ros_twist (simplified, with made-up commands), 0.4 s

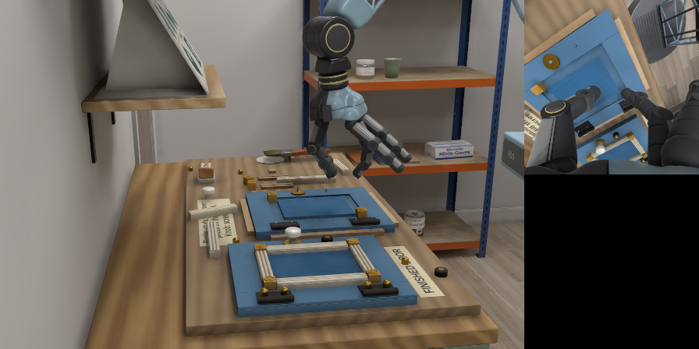R 562 23 125, -15 -2 -99, -88 45 12, 36, tips 0 -32 177, 30 125 157, 0 28 178, -30 125 157. Base. Camera 743 1292 507, 0 -95 -30, -100 1 -1

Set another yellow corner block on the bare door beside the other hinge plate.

twist: {linear: {x: 0.141, y: -0.146, z: 0.002}, angular: {x: -0.22, y: -0.20, z: -1.57}}
gripper: {position: 0.035}
thumb: {thumb_x: 0.000, thumb_y: 0.000, thumb_z: 0.000}
index: {index_x: 0.000, index_y: 0.000, index_z: 0.000}
middle: {middle_x: 0.000, middle_y: 0.000, middle_z: 0.000}
ring: {ring_x: 0.000, ring_y: 0.000, ring_z: 0.000}
cmd_vel: {linear: {x: 0.000, y: 0.000}, angular: {z: 0.000}}
